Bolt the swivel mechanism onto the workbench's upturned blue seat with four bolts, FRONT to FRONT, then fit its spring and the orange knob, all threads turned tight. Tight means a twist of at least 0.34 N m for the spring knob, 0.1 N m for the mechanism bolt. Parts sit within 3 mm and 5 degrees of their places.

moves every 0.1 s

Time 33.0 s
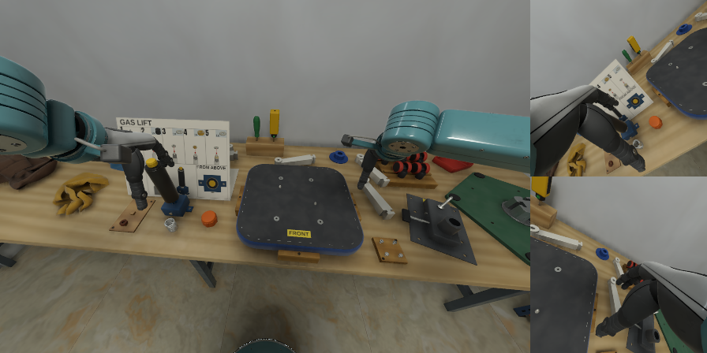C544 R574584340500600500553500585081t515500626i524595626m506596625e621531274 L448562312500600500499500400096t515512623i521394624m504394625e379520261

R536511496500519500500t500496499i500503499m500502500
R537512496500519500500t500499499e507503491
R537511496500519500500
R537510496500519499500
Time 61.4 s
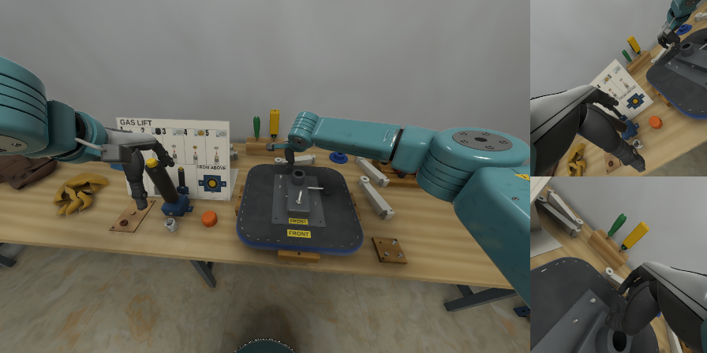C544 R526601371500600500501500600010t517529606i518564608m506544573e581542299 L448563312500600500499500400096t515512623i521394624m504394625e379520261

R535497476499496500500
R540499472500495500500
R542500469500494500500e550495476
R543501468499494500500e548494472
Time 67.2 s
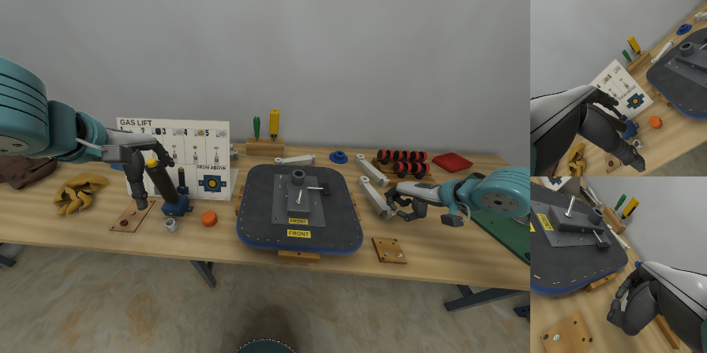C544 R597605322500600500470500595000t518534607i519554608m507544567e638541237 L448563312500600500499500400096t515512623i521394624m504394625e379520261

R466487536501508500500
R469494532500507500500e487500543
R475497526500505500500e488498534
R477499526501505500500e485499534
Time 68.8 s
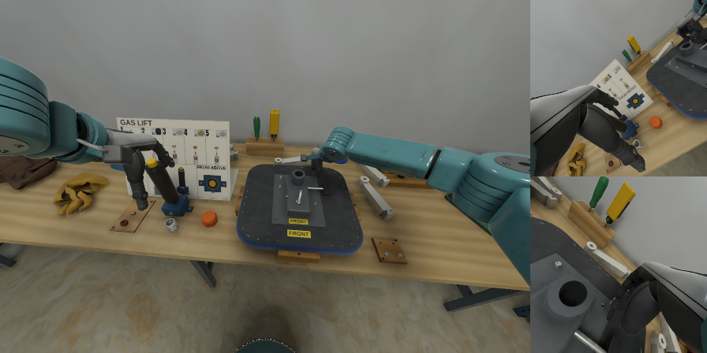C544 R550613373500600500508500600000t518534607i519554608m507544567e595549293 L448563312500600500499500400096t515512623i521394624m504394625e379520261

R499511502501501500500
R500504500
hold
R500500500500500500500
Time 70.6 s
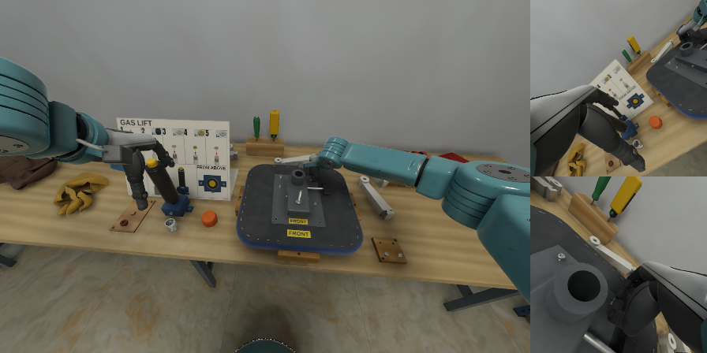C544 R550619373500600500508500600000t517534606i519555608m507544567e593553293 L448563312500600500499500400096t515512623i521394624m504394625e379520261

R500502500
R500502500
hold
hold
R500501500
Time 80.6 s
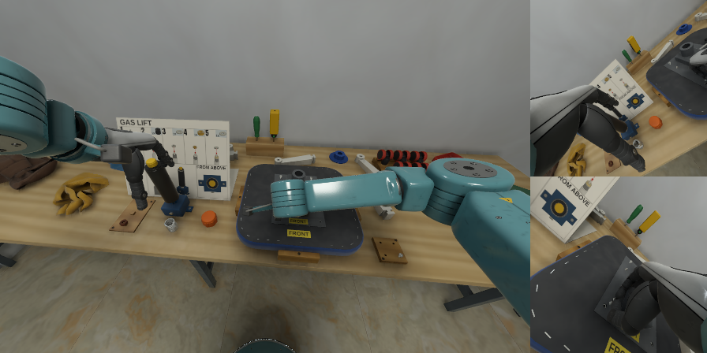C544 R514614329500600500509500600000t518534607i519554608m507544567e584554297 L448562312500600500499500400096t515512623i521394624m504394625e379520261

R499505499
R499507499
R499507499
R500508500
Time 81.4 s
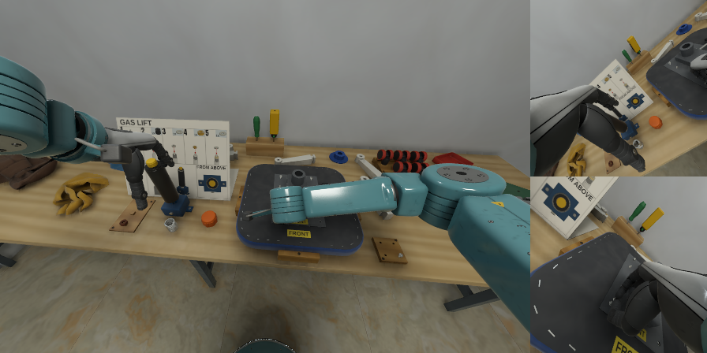C544 R513618329500600500509500600000t518534607i519554608m507544567e583557296 L448562312500600500499500400096t515512623i521394624m504394625e379520261

R500502500
R500503500
hold
R500501500
hold
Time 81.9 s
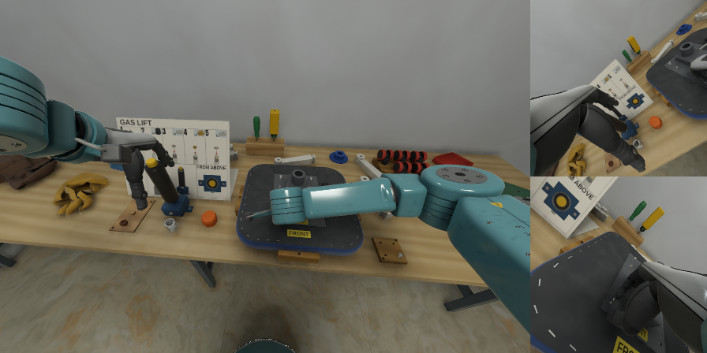C544 R513619329500600500509500600000t518534607i519554608m507544567e583557296 L448562312500600500499500400096t515512623i521394624m504394625e379520261

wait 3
R500501500
R500503500
R500504500
R500503500
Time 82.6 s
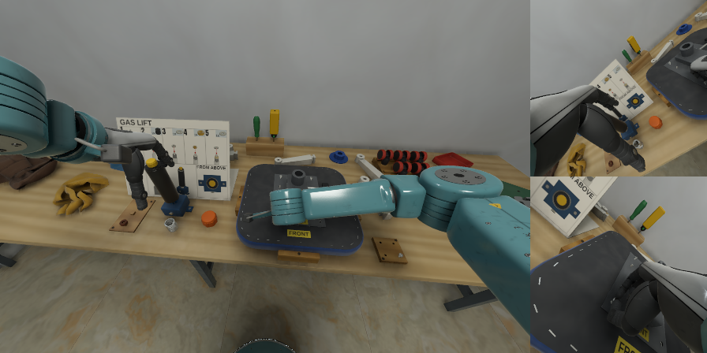C544 R513620329500600500509500600000t518534607i519554609m507544567e583558296 L448562312500600500499500400096t515512623i521394624m504394625e379520261

R500503500
hold
Rt500502499
hold
Rm500501499
hold
R500501499t500501499i500498499
R500500499t500501500i500499500m500499501
Rt500499500i500501500
R500499500t500498500i500502500
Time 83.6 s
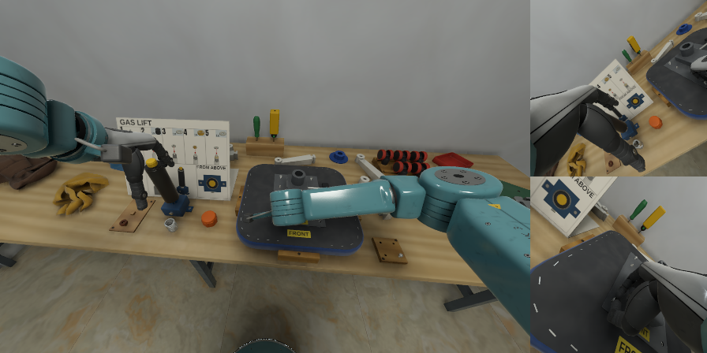C544 R513621328500600500509500600000t518534607i519555609m507544567e583558296 L448563312500600500499500400096t515512623i521394624m504394625e379520261

R500491500500499500500t500497500i500503500
R501477500t500496500i499504500e505484502
R507465499500497500500t500494500i499509500m500500503e513476501
R517456497500495500500t500497500i499507499m499500505e525473497
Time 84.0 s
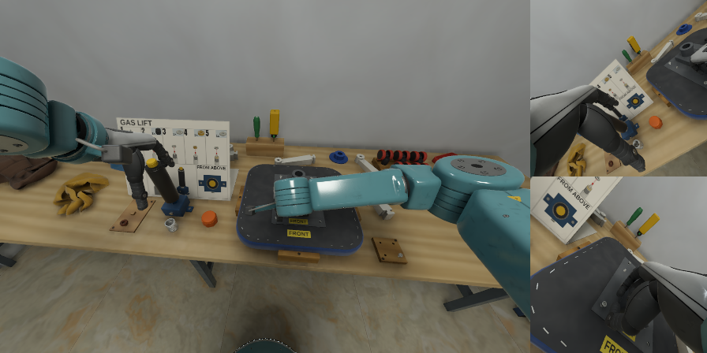C544 R515610328500600500506500600009t517528607i518562608m507543569e585553296 L448563312500600500499500400096t515512623i521394624m504394625e379520261

R530459493499493500500t500499500m499500505e537475490
R541467491499493500500t500501500m500500504e548479481
R548478490500493500500t500501500m500500502e552484473
R551487491500494500500e551489467
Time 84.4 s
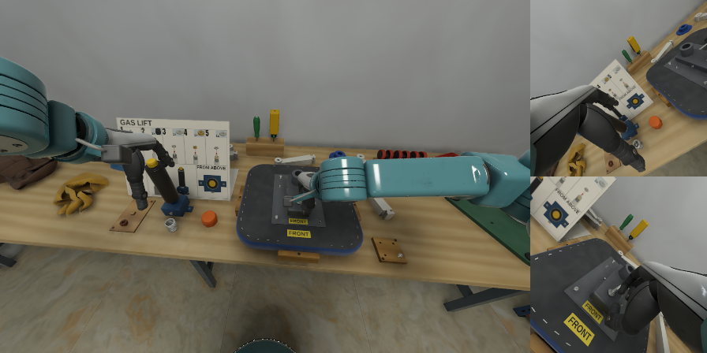C544 R533598324500600500496500600010t518529607i518565608m506543574e604544289 L448563312500600500499500400096t515512623i521394624m504394625e379520261

R547494492500495500500e546493465
R539498494499495500500
R538500494499495500500
R545500494500495500500
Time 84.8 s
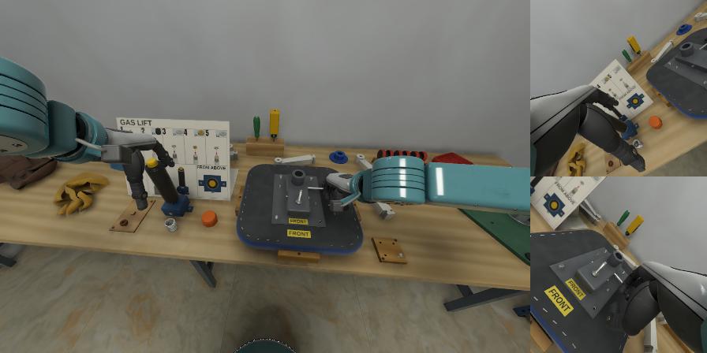C544 R551597322499600500488500599010t517529607i518565608m506543574e621542274 L448563312500600500499500400096t515512623i521394624m504394625e379520261

R552501491500494500500
R555501490500493500500
R551500490500494500500
R544500491500495500500
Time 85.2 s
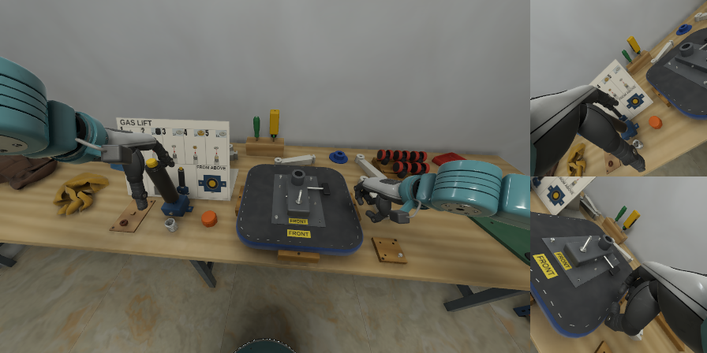C544 R572597318499600500479500598010t517529607i518565608m506543574e635541251 L448563312500600500499500400096t515512623i521394624m504394625e378520261

R540501490500495499500
R540502488500495499500
R542507484500494500500
R545515481500494500500
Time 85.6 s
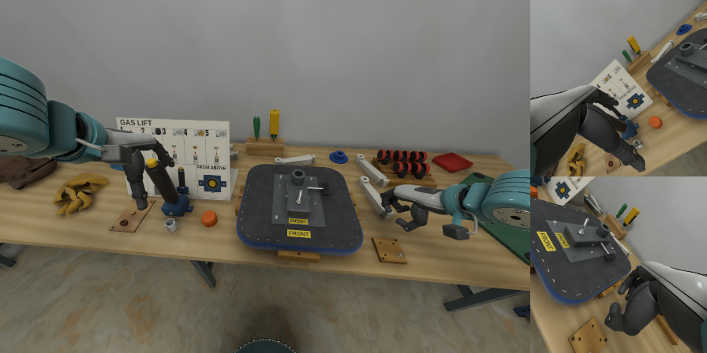C544 R589599312499600500471500596010t517529607i518565608m506543574e639540232 L448563312500600500499500400096t515512623i521394624m504394625e379520261

R542525480500493500500
R537535481500493500500
R528543485499493499500e499503487 Le500499500
R518548489499494499500
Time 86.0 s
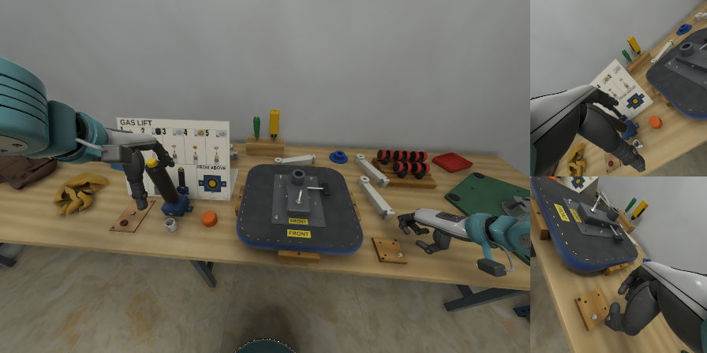C544 R603614305500600500462500593010t517529607i518565608m506543574e639540220 L448563312500600500499500400096t515512623i521394624m504394625e379520261

R510544494500494500500
R505533497500496500500
R501519499
R500508500500499500500
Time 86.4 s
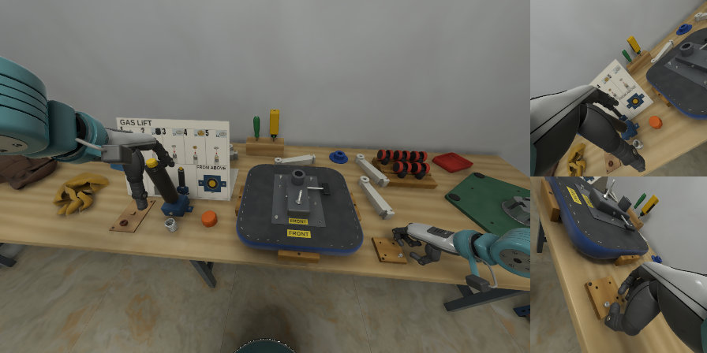C544 R605626303500600500458500591010t517529607i518565608m506543574e639541224 L448563312500600500499500400096t515512623i521394624m504394625e379519261

R500503500
hold
hold
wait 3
R500501500500500499500
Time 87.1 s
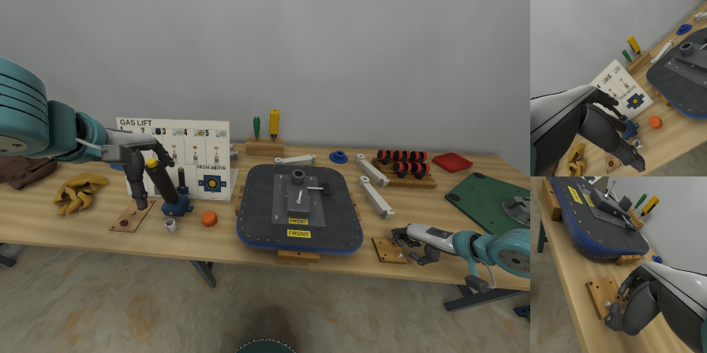C544 R605627303499600500458500591010t517529607i518565608m506543574e639541225 L448563312500600500499500400096t515512623i521394624m504394625e379519261

R499503499
R499507499
R500510500
R500512500
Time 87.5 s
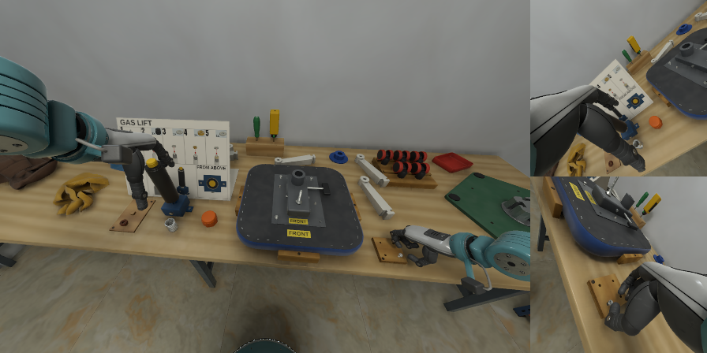C544 R605629303500600500458500591010t517529607i518565608m506543574e639542226 L448563312500600500499500400096t515512623i521394624m504394625e379519261

R500512500t500503500i500497500
R500509500t500505500i500495500
Ri501495500
R500501500i501495500
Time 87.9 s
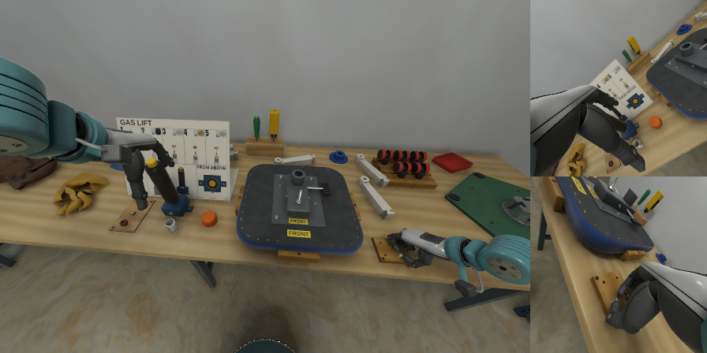C544 R605633303500600500458500591004t518533607i518561608m506543574e639543228 L448563312500600500499500400096t515512623i521394624m504394625e379519261

Rt500502500i501495500
Ri500495500
Rt500502500i500495500
Rt500503500i500495500
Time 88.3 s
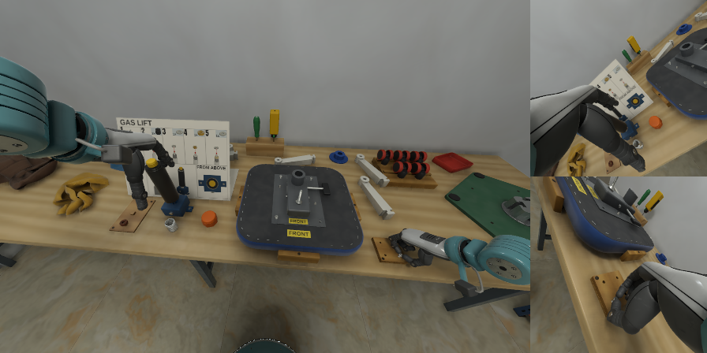C544 R605633303500600500458500591000t517535607i519555608m506543574e639543228 L448563312500600500499500400096t515512623i521394624m504394625e379519261

Rt500499499i500499499
Rt501502498i501498498m500500499
R500501500m500500497
Rt500503498i500497499
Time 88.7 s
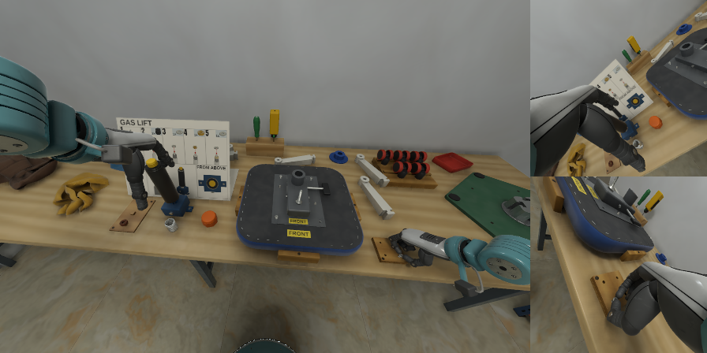C544 R605633303500600500458500591000t518534606i519555608m506543572e639543228 L448563312500600500499500400096t515512623i521394624m504394625e379519261

Ri500497499m500500497
Rm500500497
R500494500m500500497
R500483500
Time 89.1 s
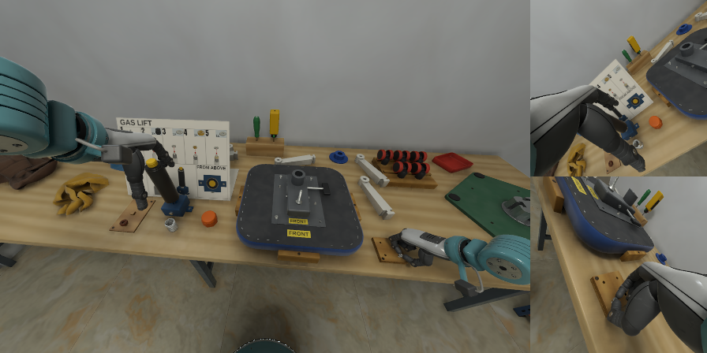C544 R605632303500600500458500591000t517534606i519555608m506543569e639543228 L448563312500600500499500400096t515512623i521394624m504394625e379519261

R498469501500502500500m500501498
R494459502500506500500
R486456505500509500500
R475458510500510500500
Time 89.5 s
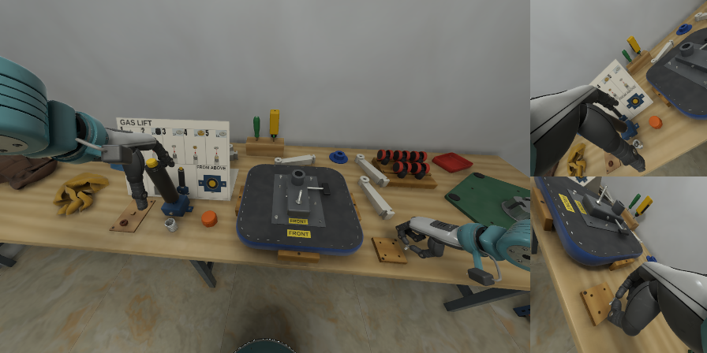C544 R602617304500600500464500593000t517535606i519555608m506544567e639540222 L448563312500600500499500400096t515512623i521394624m504394625e379519261

R464466514500510500500
R456476518500511500500
R454486519500511500500
R457493517500509500500
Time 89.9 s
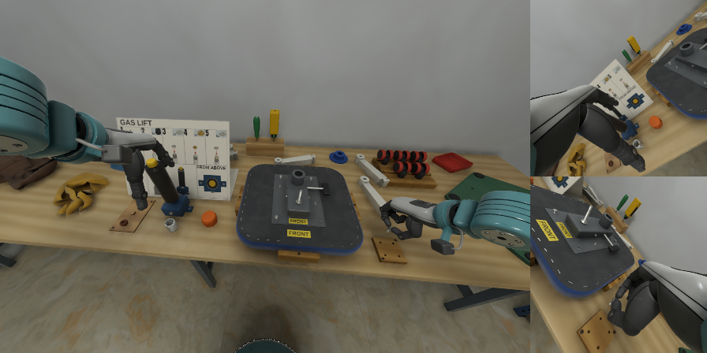C544 R586606311501600500479500598000t517535606i519555608m506544567e639541234 L448563312500600500499500400096t515512623i521394624m504394625e379519261

R463497514500508500500e491500546
R470499511501506500500e490500538
R470500512501506500500
R461504515500508501500
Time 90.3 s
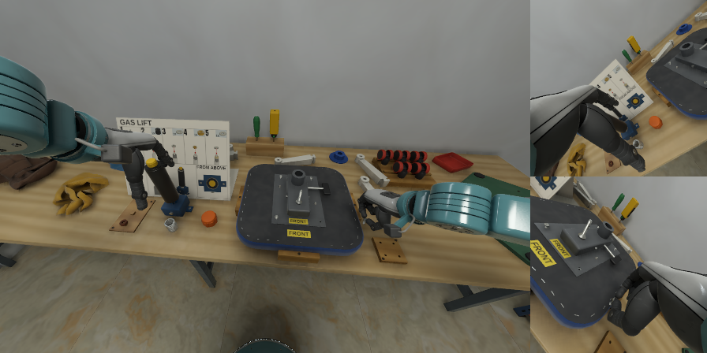C544 R571605316501600500489500599000t517535606i519555608m506544567e634542252 L448562312500600500499500400096t515512623i521394624m504394625e379519261

R453507518500510501500
R450512520500511500500
R458517516500510500500e461512549
R472520510500508500500
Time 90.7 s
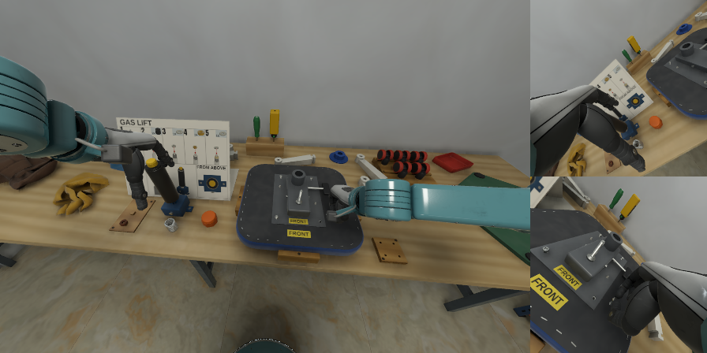C544 R552610324500600500504500600000t517535606i519555608m506544567e620547275 L448563312500600500499500400096t515512623i521394624m504394625e379519261

R486517505500505500500
R495510502
R499503501
R500501500
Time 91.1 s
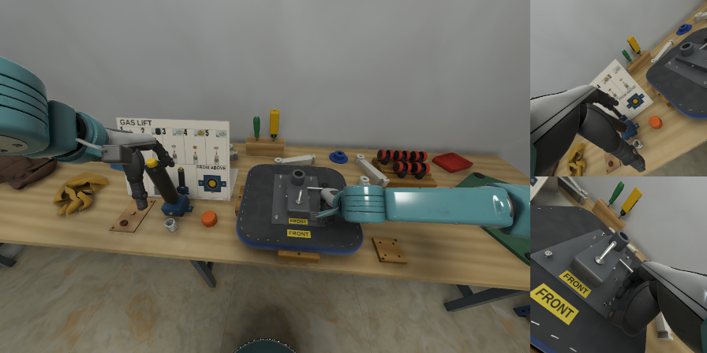C544 R548614325501600500508500600000t517535606i519555608m506544567e615550279 L448563312500600500499500400096t515512623i521394624m504394625e379519261

hold
hold
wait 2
R499502501
R499505501
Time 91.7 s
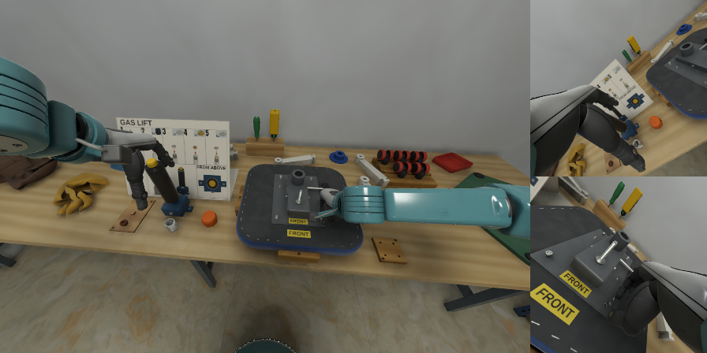C544 R548615326500600500508500600000t517535606i519555608m506544567e615550280 L448563312500600500499500400096t515512623i521394624m504394625e379519261

R499507501
R500507500501500501500
R500507500t501502499i501496497
R500507500
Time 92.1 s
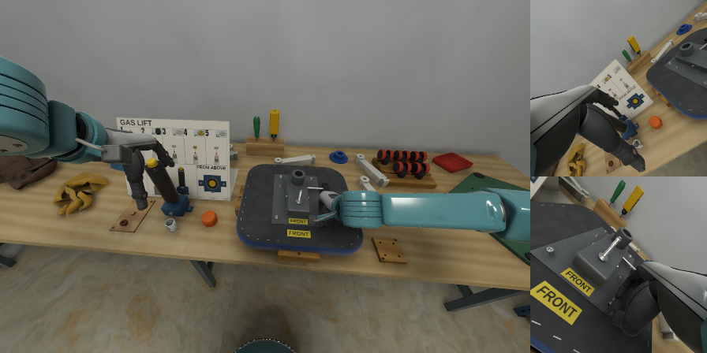C544 R548618326500600501508499600000t518534606i519555608m506544567e615552279 L448563312500600500499500400096t515512623i521394624m504394625e379519261

hold
R500502500
hold
Rt500502499i500497499
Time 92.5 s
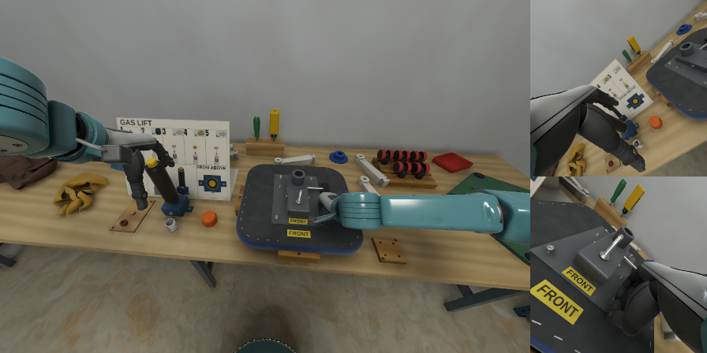C544 R548619326500600501508499600000t518534607i519554607m506544567e615553279 L448563312500600500499500400096t515512623i521394624m504394625e379519261

Ri500498499
R500501500m500500501
R500502500
R500503500
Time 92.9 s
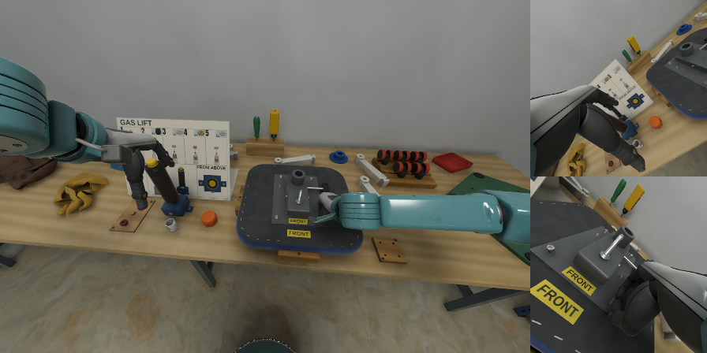C544 R548619326500600501508499600000t518534607i519554607m506544567e615553279 L448563312500600500499500400096t515512623i521394624m504394625e379519261

hold
hold
R500499500
R500497500i501497499
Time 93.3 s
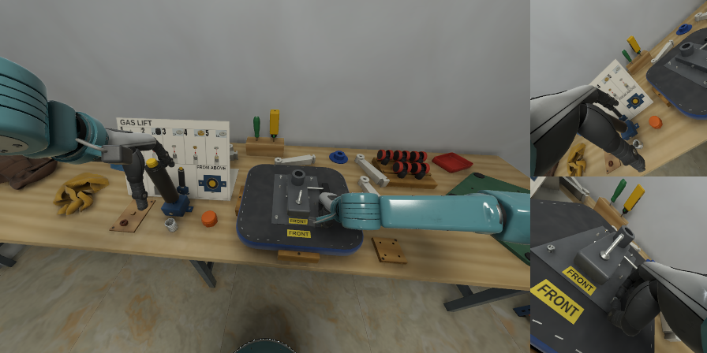C544 R548619326500600501508500600000t518534607i519555607m506544567e615553279 L448563312500600500499500400096t515512623i521394624m504394625e379519261

R500497501t500503499
R501498502m500500499
R501500501
hold
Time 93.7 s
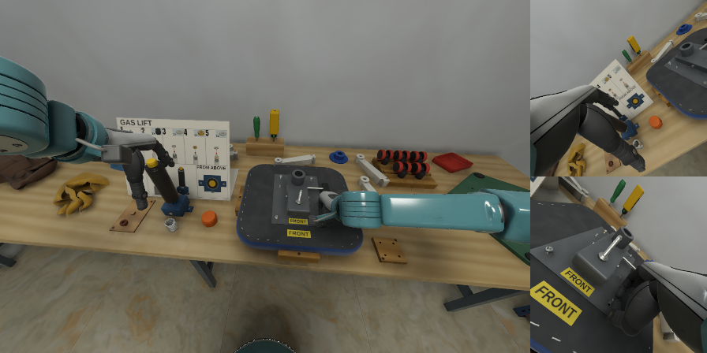C544 R548619326500600501508499600000t518534607i519554608m506544567e615552279 L448563312500600500499500400096t515512623i521394624m504394625e379519261

R500502500
R500502500
R500503500
R500503500
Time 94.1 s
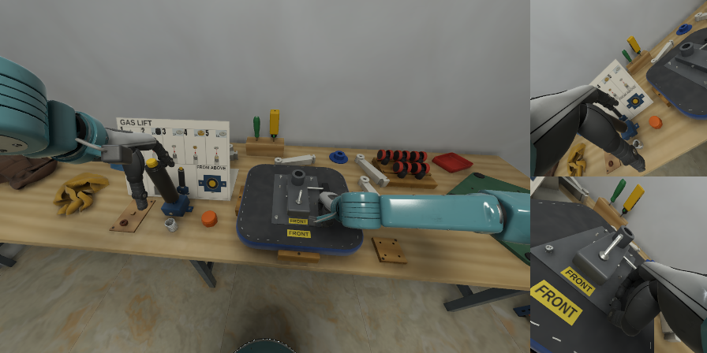C544 R548619326500600501508499600000t518534607i519554608m506544567e615553279 L448563312500600500499500400096t515512623i521394624m504394625e379519261

hold
hold
R500499500
R500497500
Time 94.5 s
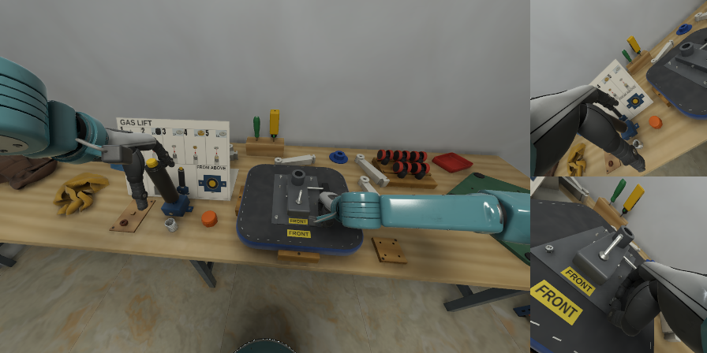C544 R548619326500600501508500600000t518534607i519554608m506544567e615553279 L448563312500600500499500400096t515512623i521394624m504394625e379519261

R499497499
R499498498
R499500498
hold
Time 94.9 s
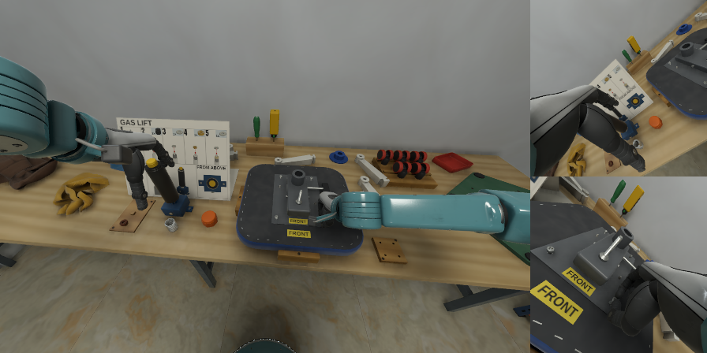C544 R548618325500600501508499600000t518534607i519554608m506544567e615553279 L448563312500600500499500400096t515512623i521394624m504394625e379519261

R500502500
R500503500
R500503500
R500503500
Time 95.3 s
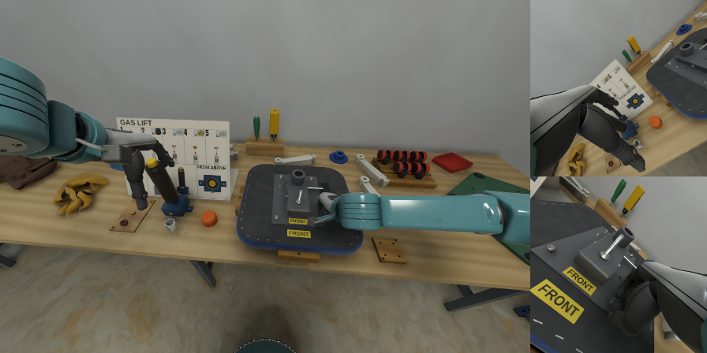C544 R548619326500600501508499600000t518534607i519554608m506544567e615553279 L448563312500600500499500400096t515512623i521394624m504394625e379519261

hold
hold
R500499500
R500497500
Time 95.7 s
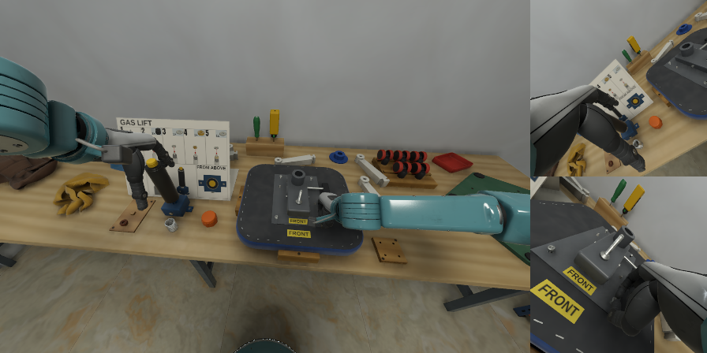C544 R548619325500600501508500600000t518534607i519554608m506544567e615553279 L448563312500600500499500400096t515512623i521394624m504394625e379519261

R499497501
R499498502
hold
R500501501e498497502
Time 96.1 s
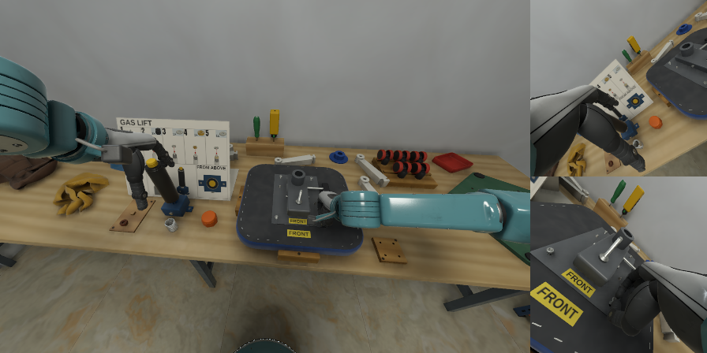C544 R548618326500600501508499600000t518534607i519554608m506544567e614553279 L448563312500600500499500400096t515512623i521394624m504394625e379519261

R500502500
R500503500
R500504499
R500505499
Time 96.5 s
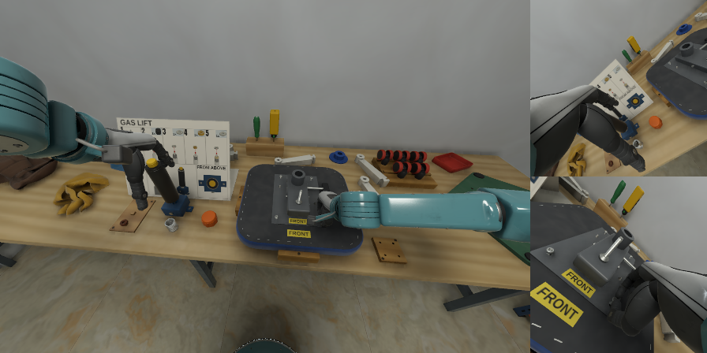C544 R548619326499600501508499600000t518534606i519554607m506544567e614552280 L448563312500600500499500400096t515512623i521394624m504394625e379519261

hold
R501505500
hold
hold
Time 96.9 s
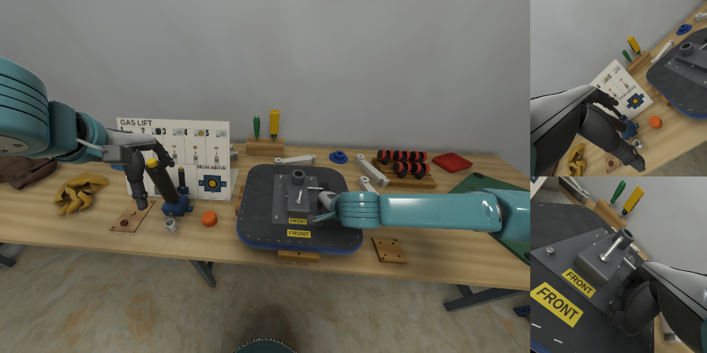C544 R548619326499600501508499600000t518534606i519555608m506544567e614552280 L448563312500600500499500400096t515512623i521394624m504394625e379520261

hold
R501501499
R501497499
R501497499
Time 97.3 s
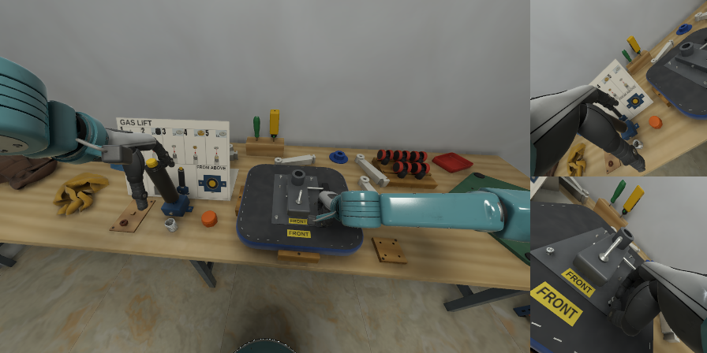C544 R548618326500600501508500600000t518534607i519554608m506544567e614552280 L448563312500600500499500400096t515512623i521394624m504394625e379519261

R502498498
hold
R501501500
R500503500
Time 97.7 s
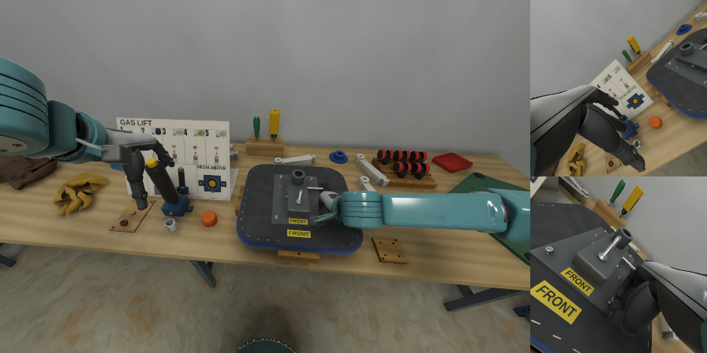C544 R548618326500600501508499600000t518534607i519554608m506544567e615552279 L448563312500600500499500400096t515512623i521394624m504394625e379519261

R500504500
R500504500
R500504500
R500503500
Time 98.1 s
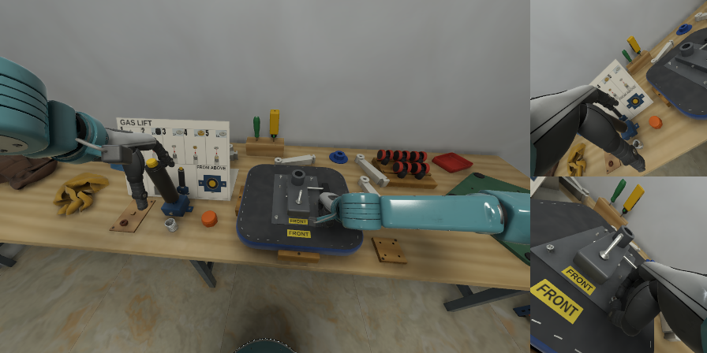C544 R548619326500600501508499600000t518534606i519554608m506544567e615553279 L448563312500600500499500400096t515512623i521394624m504394625e379519261

hold
hold
Rt501502499i500498499
Rm500500501
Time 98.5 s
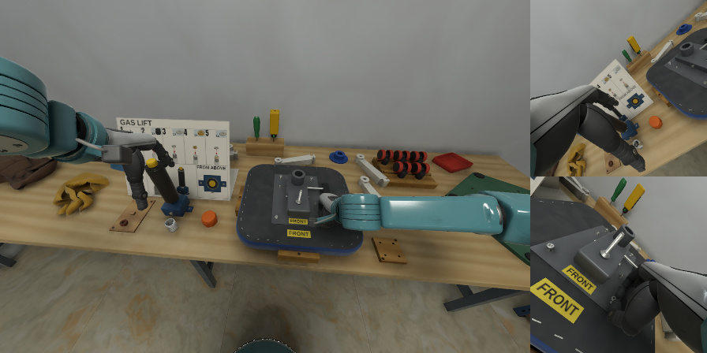C544 R548620326500600501508499600000t518534607i519554608m506544567e615553279 L448563312500600500499500400096t515512623i521394624m504394625e379519261

R500500500
R499501500
R499502500
R500503500
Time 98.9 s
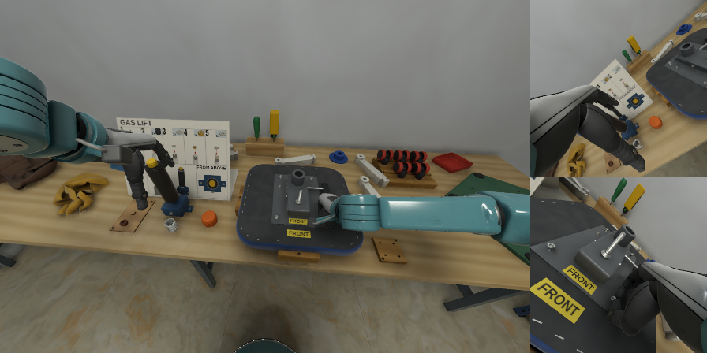C544 R548620326500600501508499600000t518535606i519554608m506544567e614553279 L448563312500600500499500400096t515512623i521394624m504394625e379519261

R500504500
R500503500
R500503500
hold
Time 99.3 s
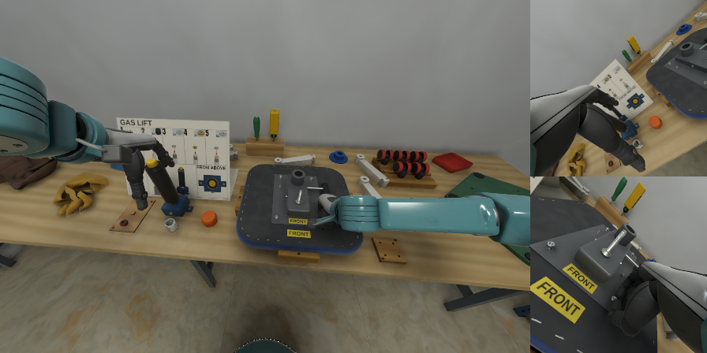C544 R548621326500600501508499600000t518534606i519554608m506544567e614554279 L448563312500600500499500400096t515512623i521394624m504394625e379519261

hold
R500501500
R500500500t500501500i500499500
Rt500499500i500501500
R500497500t500498500i500502500
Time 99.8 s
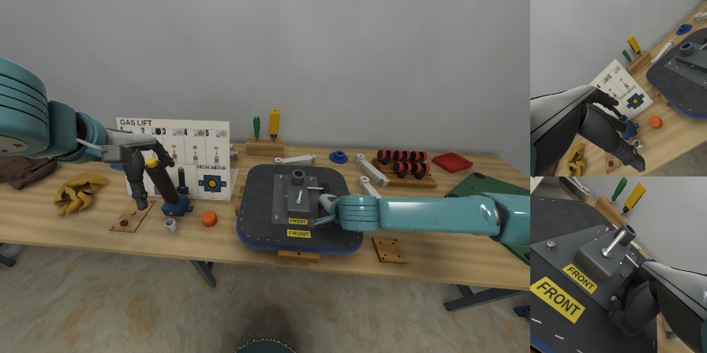C544 R548621326500600501508499600000t518534606i519554608m506544567e614554279 L448563312500600500499500400096t515512623i521394624m504394625e379519261

R501486500500501500500t500497500i500503500
R505473502500503500500t500495500i499508500m500500502
R516464507500505500500t500495501i499508500m500499504e509478495
R528461512500507499500t499500500i499504500m500499505
